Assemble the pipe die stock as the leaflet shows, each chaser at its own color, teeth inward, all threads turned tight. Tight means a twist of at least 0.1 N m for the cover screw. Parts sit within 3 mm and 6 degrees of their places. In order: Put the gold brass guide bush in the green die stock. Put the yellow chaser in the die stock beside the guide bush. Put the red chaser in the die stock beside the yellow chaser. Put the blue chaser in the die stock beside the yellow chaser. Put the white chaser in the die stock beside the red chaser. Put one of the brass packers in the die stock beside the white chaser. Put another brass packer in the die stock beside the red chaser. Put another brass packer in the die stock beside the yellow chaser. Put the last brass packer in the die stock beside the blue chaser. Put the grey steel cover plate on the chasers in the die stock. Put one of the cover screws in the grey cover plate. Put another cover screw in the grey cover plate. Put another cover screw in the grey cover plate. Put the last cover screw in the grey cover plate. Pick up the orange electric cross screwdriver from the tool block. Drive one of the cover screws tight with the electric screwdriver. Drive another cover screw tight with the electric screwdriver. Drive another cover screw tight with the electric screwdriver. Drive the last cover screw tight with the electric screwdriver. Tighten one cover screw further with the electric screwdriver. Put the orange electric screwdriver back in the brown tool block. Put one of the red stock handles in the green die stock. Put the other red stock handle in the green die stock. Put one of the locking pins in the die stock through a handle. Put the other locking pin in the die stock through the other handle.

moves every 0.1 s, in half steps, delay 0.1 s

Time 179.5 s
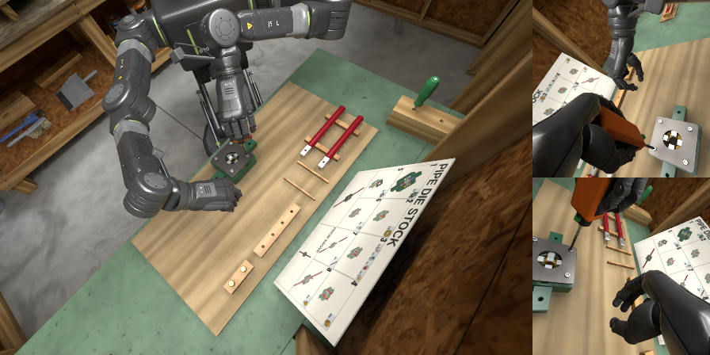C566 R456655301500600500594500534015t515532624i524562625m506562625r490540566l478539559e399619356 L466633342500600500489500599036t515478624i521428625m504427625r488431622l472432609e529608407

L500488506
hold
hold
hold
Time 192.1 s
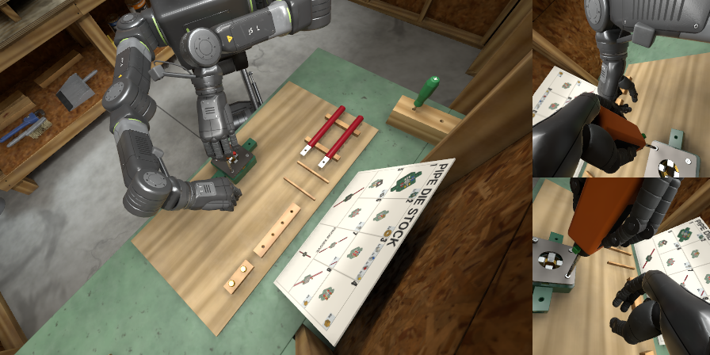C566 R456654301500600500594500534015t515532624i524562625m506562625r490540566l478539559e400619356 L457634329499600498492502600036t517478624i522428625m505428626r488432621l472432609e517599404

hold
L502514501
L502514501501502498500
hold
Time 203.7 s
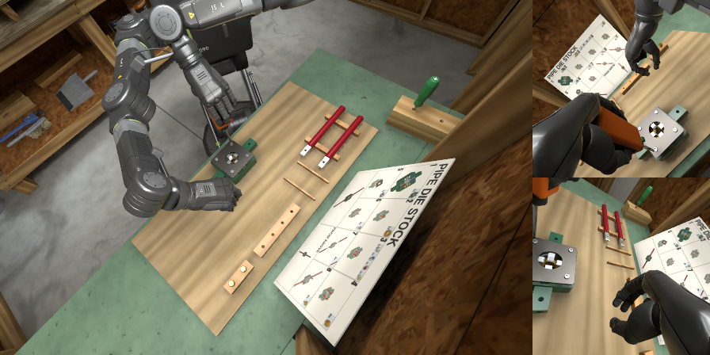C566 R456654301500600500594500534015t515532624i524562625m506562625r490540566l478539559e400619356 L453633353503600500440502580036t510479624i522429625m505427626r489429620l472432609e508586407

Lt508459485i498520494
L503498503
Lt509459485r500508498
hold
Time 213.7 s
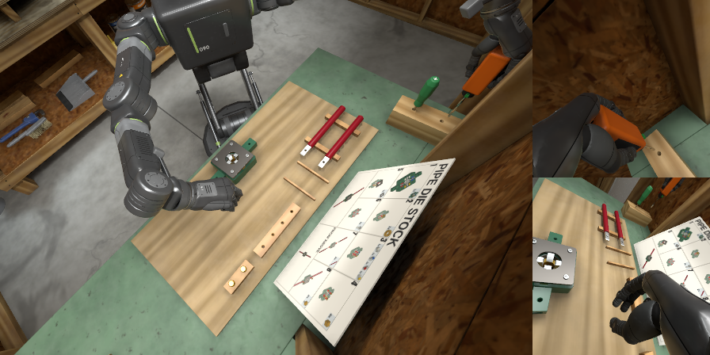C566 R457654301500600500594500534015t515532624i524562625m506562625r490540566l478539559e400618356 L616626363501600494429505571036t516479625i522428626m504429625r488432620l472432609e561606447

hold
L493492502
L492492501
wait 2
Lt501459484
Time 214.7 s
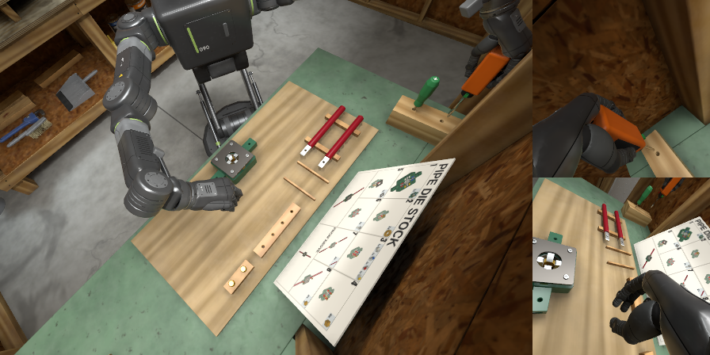C566 R457654301500600500594500534015t515532624i524562625m506562625r490540566l478539559e400618356 L616626363500600494429505571036t516479624i522428626m504429625r488432620l472432609e562606448

L494524508
L495524503
L496524502
L496530502
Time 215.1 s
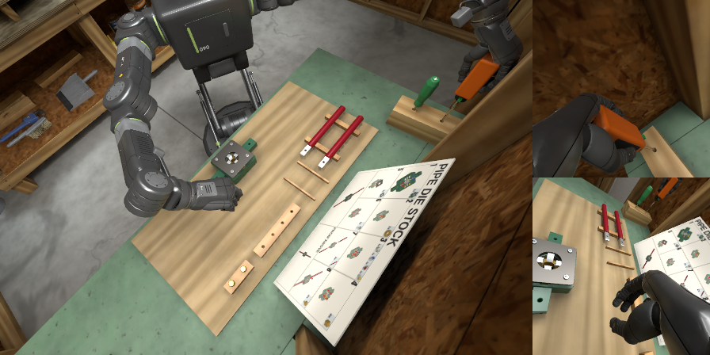C566 R457654301500600500594500534015t515532624i524562625m506562625r490540566l478539559e400618356 L615632364500600493429505571036t516479624i522428626m504429625r488432620l472432609e564610451

L496544502
L497554503
L497554503
L496542502
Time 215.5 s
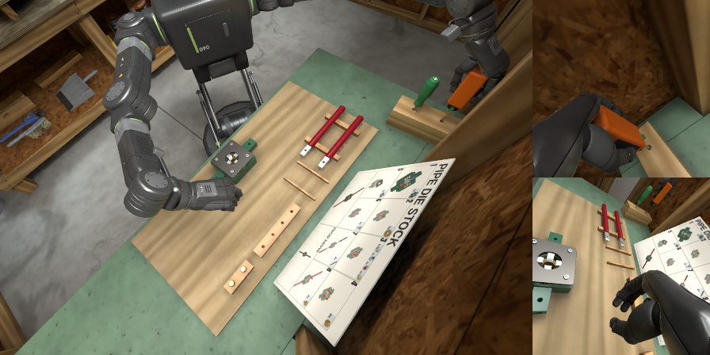C566 R457654301500600500594500534015t515532624i524562625m506562625r490540566l478539559e400618356 L615642364501600493429505571036t516479624i522428626m504429625r488432620l472432609e565614454

L496528502e500506506
L496516502
hold
hold
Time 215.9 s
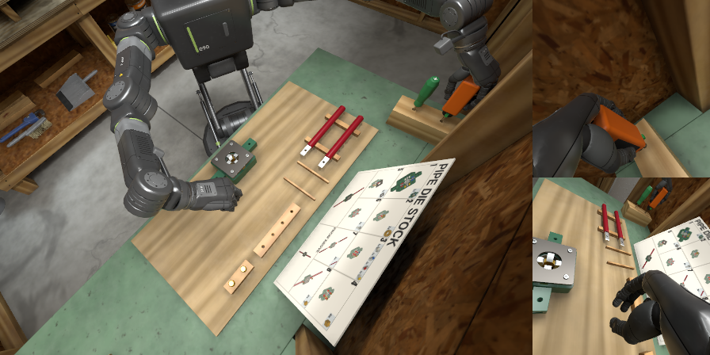C566 R457654301500600500594500534015t515532624i524562625m506562625r490540566l478539559e400618357 L615647363501600493430505571036t516479624i522428626m504429625r488432620l472432609e566615455

Lt501459484i499523492m501510497
hold
Rt500498500i500503500m501503500 L497500503t500467489i499519495m501508498r501506498
R494498513500506500500t500493500i500507500m501507500 L497498503t500487498i500507499m500503500r500502499
R492502528500510500500t500493500i500507500 L497494503t501500500i500499500m499500500r500499500
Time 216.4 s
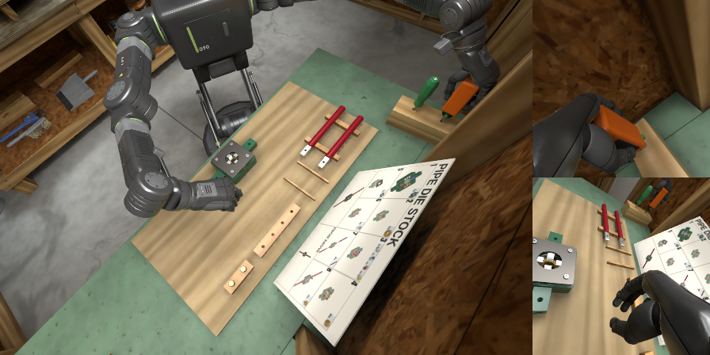C566 R457655301500600500594500534018t515531624i524563625m506563625r490540566l478539559e398619356 L615647363501600493430505571036t515479624i522428625m504428626r489432620l472432609e566615455

R485504540500516500500 Lt500501500i500499500m499499500l500498500
R484506552498522499500 L496490505t500501500i500498500m499498500r500498500l500497500
R483506567498528499500 L497490503t500502500i500498500m500498500r500498500l500496500
R482510579501532498500 L497488503t500505500i500496500m500495500r500495500l500494500
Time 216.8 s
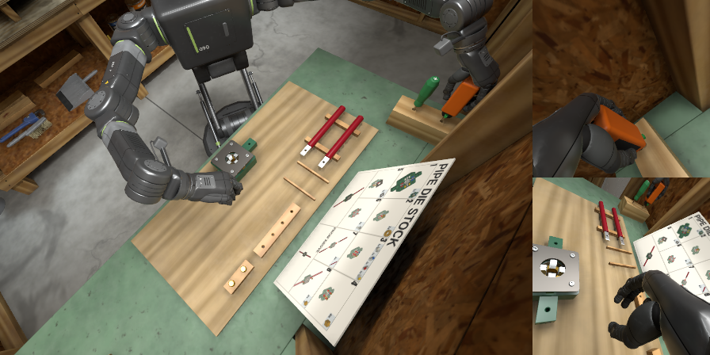C566 R455656309499600499598501522029t515525624i524569625m507569625r490540566l478539559e377625354 L615647364500600494429505571041t516481625i522425626m503426626r488429620l472430609e566615455

R479512590501538498500e392510516 Lt499509499i499490499m500490499r500489501l501489500
R478514597501542498500 L497488500i499492500m500492500l500487500
R478514594501540498500 L497476500t500504500i499497500m500496500r499493501
R482512579501532498500 L496454499i500501500
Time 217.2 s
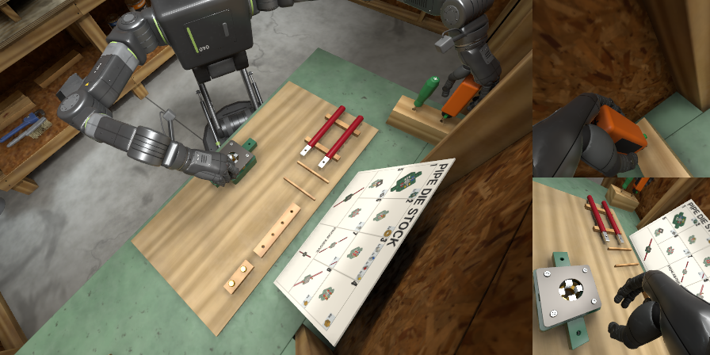C566 R451659326500600499600500497029t515525624i524569625m507569625r490540566l478539559e357626358 L615645364500600494429505571058t515489624i521416625m503417626r488419621l472417610e566615454

R487516555501522498500 L496426502t500499500
R493518533501514498500 L486408501
L461404503503498500500
L428424504506498502500e489458504
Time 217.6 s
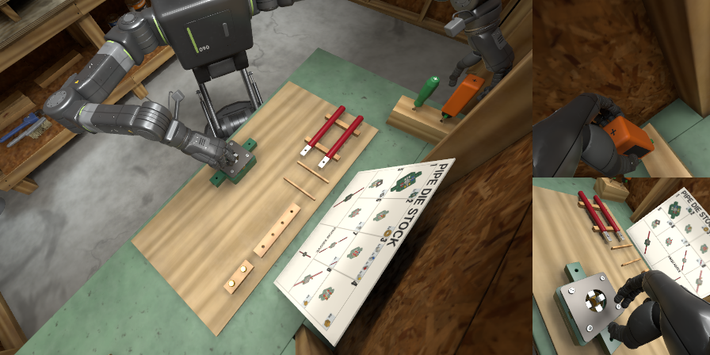C566 R449662335500600500598500482029t515525624i524569625m507569625r490540566l478539559e351626360 L614632364500600493429505571057t515489624i521418625m503417626r487418621l472415609e563609451

L394454510507496504500e499474523
L376490513506496505500e507492532
L369520512508496506500
L370538510508498506500
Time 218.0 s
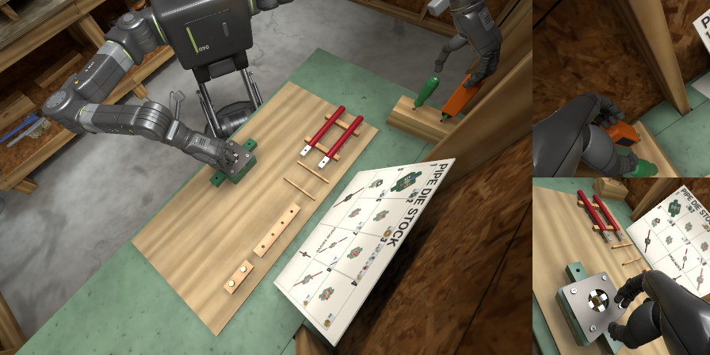C566 R449662335500600500598500482029t515525624i524569625m507569625r490540566l478539559e351626360 L594625365498600497428501569057t515489624i521418625m503417626r487418621l472415609e564606457

R499498502 L376554510508498506500
L379566510508498506500
L384574509509496508500e501510496
L387578509509496508500
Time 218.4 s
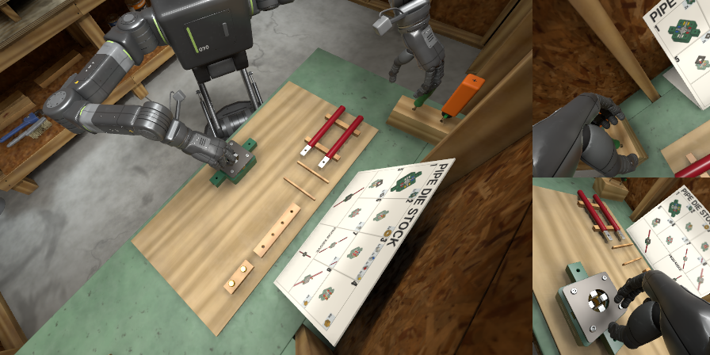C566 R449662335500600500598500482029t515525624i524569625m507569625r490540566l478539559e351626360 L571635367495600502426495568057t515489624i521418625m504417626r487418621l472415609e565609458

L387578509508496506500
L389578510508498506500
L390574509508498506500
L399570508508498506500
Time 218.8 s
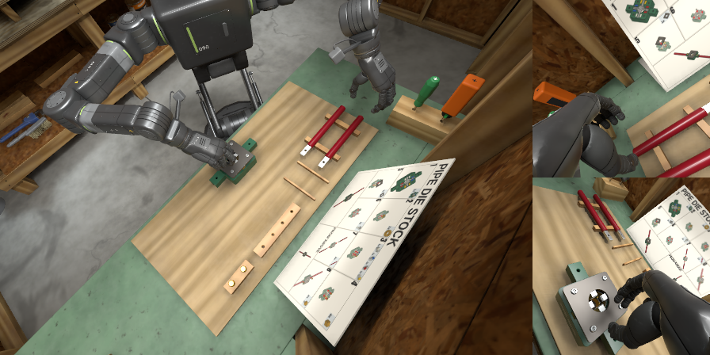C566 R449662335500600500598500482029t515525624i524569625m507569625r490540566l478539559e351626360 L549651369491599507425489565057t515489624i521418625m503417626r487418621l472415609e565612454

L413564507505498507500e490508463
L430556506503498505500
L451544505503498503500
L469532505503498503500
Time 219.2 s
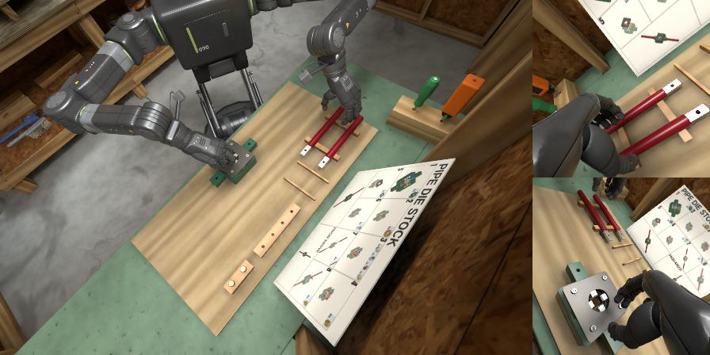C566 R449662335500600500598500482029t515525624i524569625m507569625r490540566l478539559e351626360 L533663370487599510425484564057t515489624i521418625m504417626r487418621l472415609e563613448

L487518502
hold
L499498502
hold
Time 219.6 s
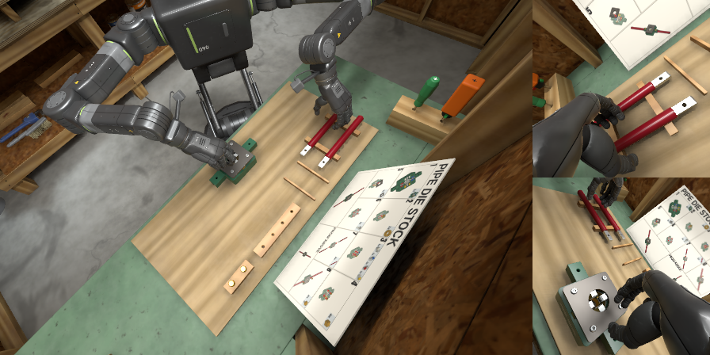C566 R449662335500600500598500482029t515525624i524569625m507569625r490540566l478539559e351626360 L531667370486598511424483563057t515489624i521418625m503417626r487418621l472415609e563614447

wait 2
R500498500
R501498498 L502498501
hold
R500498500 L502500501
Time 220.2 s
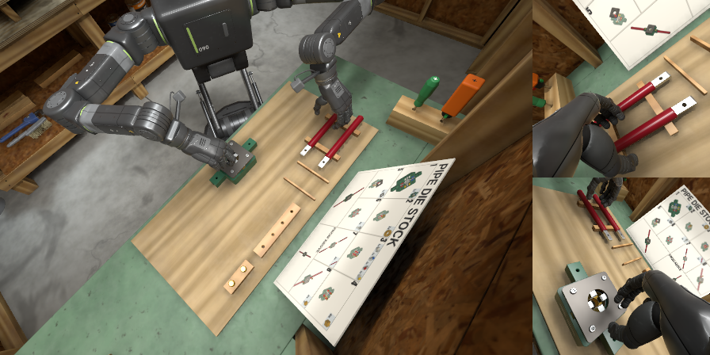C566 R449662335500600500598500482029t515525624i524569625m507569625r490540566l478539559e352626360 L531667370486598511424483563057t515489624i521418625m503417626r487418621l472415609e563614447

hold
hold
L499512502t500499500i500501500m500502499r500501500
L500524500t500493500i500507500m500507499r500507500l501506500
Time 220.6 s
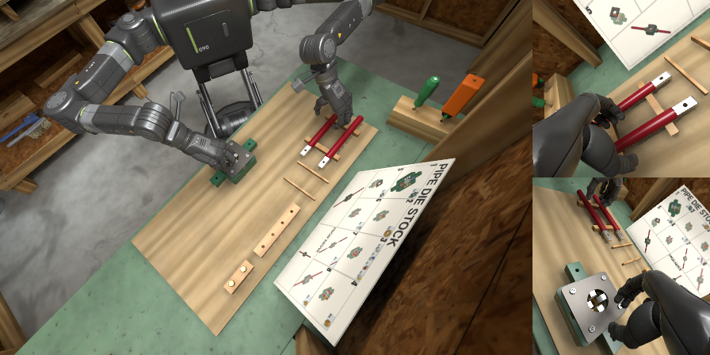C566 R449662335500600500598500482029t515525624i524569625m507569625r490540566l478539559e352626360 L531667370486598511424483563056t515489624i521418625m504417626r487418621l472415609e563615447

L499524502t500488500i500512500m500512500r500511500l501511500
L500512500500502500500i500505500m501502500r500505500l500506500
L499520502t500501500m501500500l500499500
L499536502501502498500t500499500i500502500m500503500r500502500l500502500
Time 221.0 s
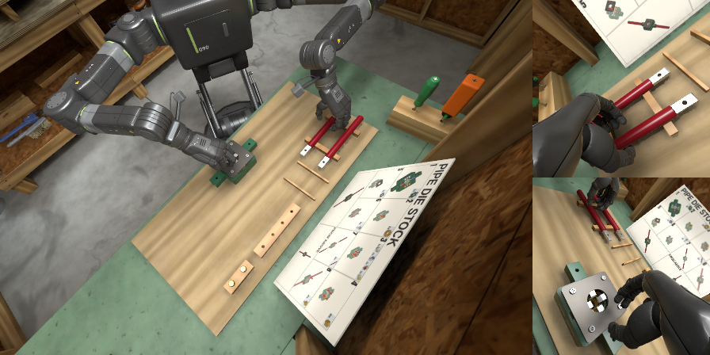C566 R449662335500600500598500482029t515525624i524569625m507569625r490540566l478539559e352626360 L531672370486598511425482564040t515479624i521425625m504424625r487425622l472422610e563617447

L499542502t501490498i500507499m500505499l500504500
L498532499t502473493i499515497m500509498
L497516500t500499500i500501500m500502500l500501500
L499504502t500494499i500503500m500503500r500506500l500505500
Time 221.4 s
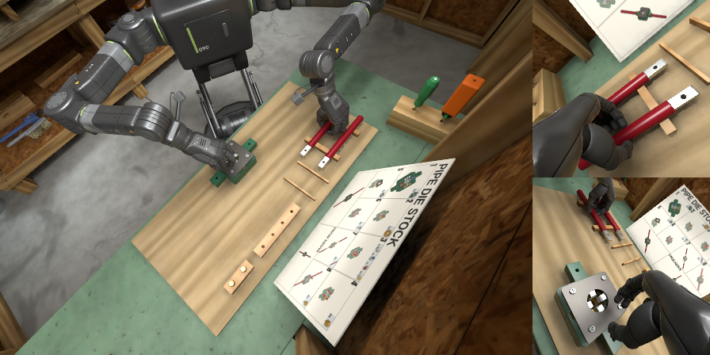C566 R449662335500600500598500482029t515525624i524569625m507569625r490540566l478539559e352626360 L531678370487598512425483564021t516468622i520435624m504431624r487428622l472426610e563620446

Lt499511503i501494502m500498502r500501500l500501500
Lt499508502i500496501m500498501r500499500
Lt499509502
Lt500495500i500506500m500506500r500506500l500506500
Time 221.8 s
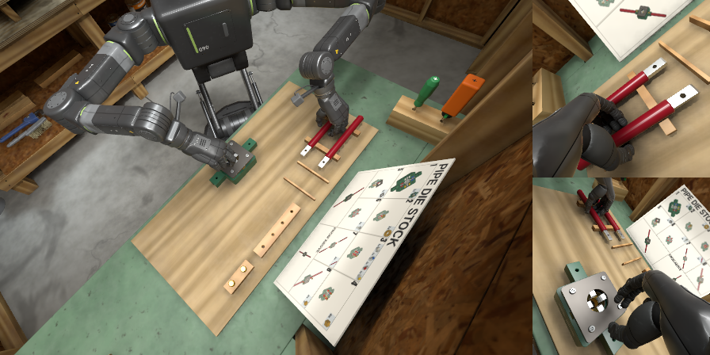C566 R449662335500600500598500482029t515525624i524569625m507569625r490540566l478539559e352627360 L531679370487598512425482564034t514478625i521429626m504429626r487429622l472427610e563620446

Li500512500m500512500r500511500l500511500
Lt501493500i500506500m500508500r500508500l500507500
Lt500495500i500506500m500506500r500505500l500505499
Lt500497499i500503499m500502499l500504499
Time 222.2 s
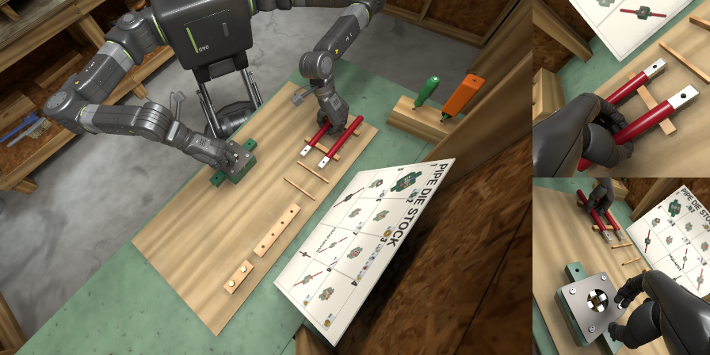C566 R449662335500600500598500482029t515525624i524569625m507569625r490540566l478539559e352626360 L531679370487598512425483564019t515471625i521437626m504438626r487438622l472436609e563620446

Lt501490497i500507498m500504498l500506500
Lt502482494i499510496m500505497r501503499
Lt502480493i499511496m500506497r501504499
Lt502480494m500506498l501502500
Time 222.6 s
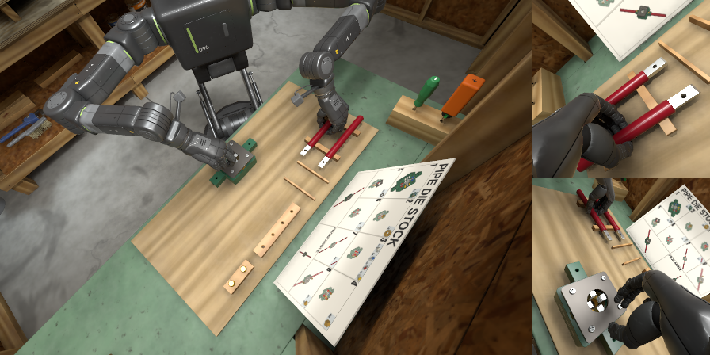C566 R449662335500600500598500482029t515525624i524569625m507569625r490540566l478539559e352627360 L531679370487598512425482564016t515470624i521439625m504439625r488438622l472442609e563620446

hold
Ll500501500
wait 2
L499494502t501490498i500506499m500503499r500502499
L499492502t500499500i500501500m500501500r500500501
L499490502t500501500i500499500m500499500r500499500l500499500
L499490502t500501499i500498499m500498499r500498500l500498500e498490499
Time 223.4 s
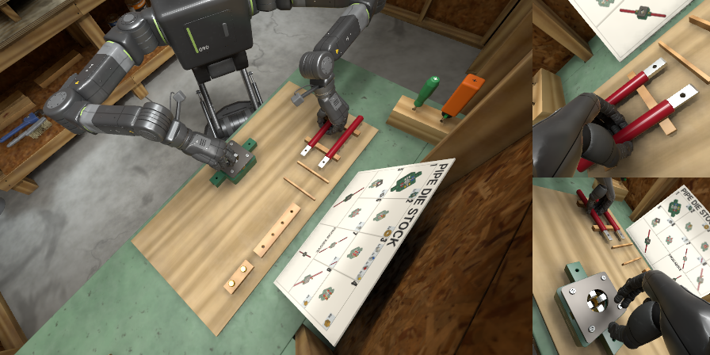C566 R449662335500600500598500482029t515525624i524569625m507569625r490540566l478539559e352626360 L531679370487598512425482564018t515471625i521438626m503438626r488438623l472443609e563620446

L499490502t500501499i500498499m500498499r500498499l500497500
L499490502t500502500i500498500m500497500r500497500l501496500
L499482502t500508500i500491500m500491500r500491500l500490500
L499468502t500510500i500489500m500489500r500489500l500483500
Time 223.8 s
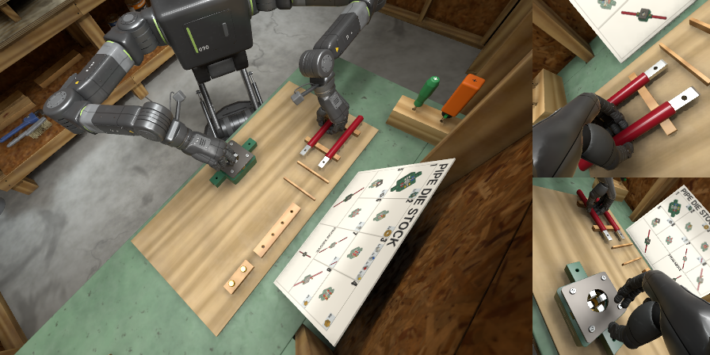C566 R449662335500600500598500482029t515525624i524569625m507569625r490540566l478539559e352626360 L531677370487598512425483564023t515473624i521435625m503435626r488435622l473439609e563618446

L499448502r500491499l499486500
L499438502l500490500
L499452502t500501500
hold
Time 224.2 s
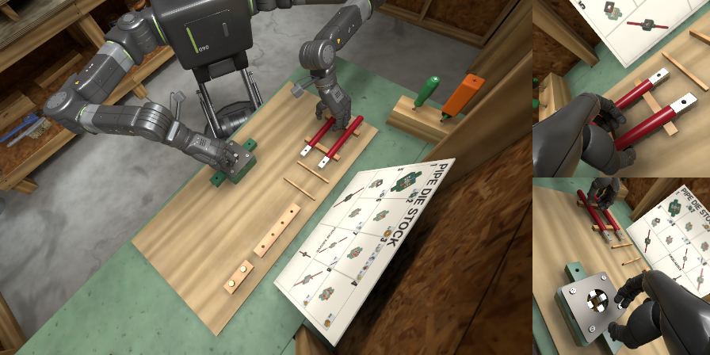C566 R449662335500600500598500482029t515525624i524569625m507569625r490540566l478539559e352626360 L531668370487598511425483564042t515482624i521425625m503425625r488424621l472423610e563615446

hold
hold
hold
L499512502t500497500i500502500m501503500r500502500l500501500
L499528502i500501500m501501500r500504500l500505500
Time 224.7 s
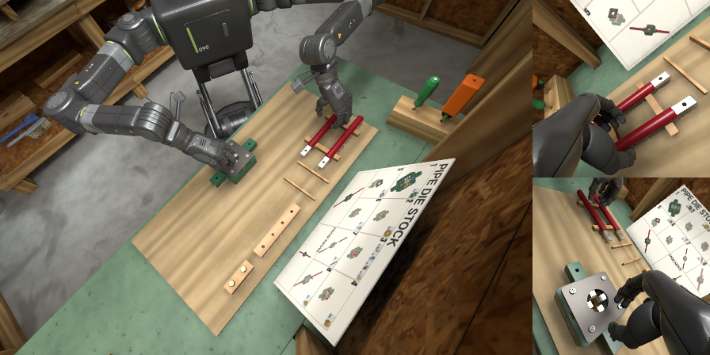C566 R449662335500600500598500482029t515525624i524569625m507569625r490540566l478539559e352626360 L531667370487598512425483564042t515482624i521425625m503425625r488424621l472422610e563615446

L500544500t501491499i500504499m500503499r500504500
L500548500t500497500i500503500m500503500l500502499e500516494
L499544502500498500500t500495500i500503500m500502500l500501500e500512494
L499532502t500502501i500500501
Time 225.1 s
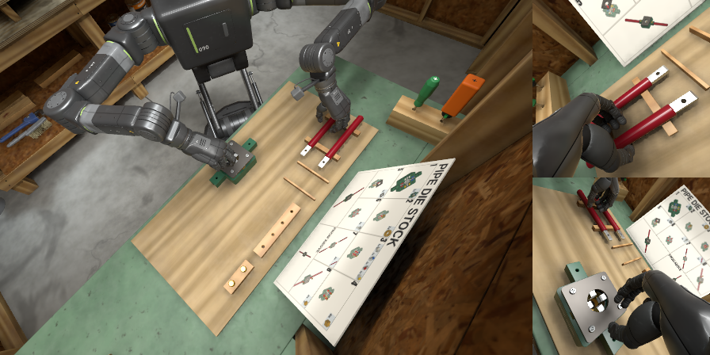C566 R449662335500600500598500482029t515525624i524569625m507569625r490540566l478539559e352626360 L531675369487598512425482564033t515476624i521428625m504428625r488428621l472427609e563618446

L500518503t500497500i500501500m500501500
Lt500502500
L499498502
hold
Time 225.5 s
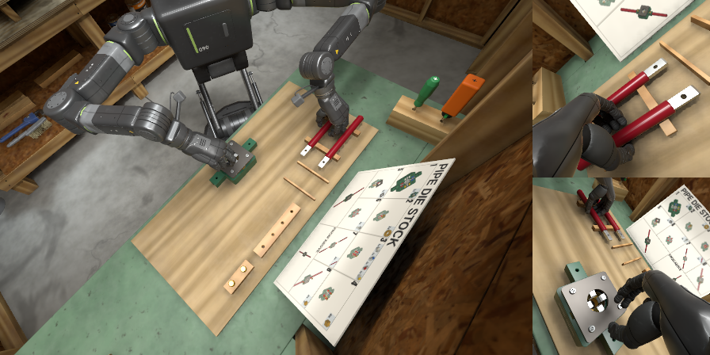C566 R449662335500600500598500482029t515525624i524569625m507569625r490540566l478539559e352627360 L531679369487598512424482563031t515475624i521429625m504429625r488428621l472427610e563619446

hold
hold
Lt500498500i500502500m500503500r500502500l500502500
Lt500492500i500507500m500508500r500508500l500508500
Lt500489500i500511500m500511500r500511500l500511500
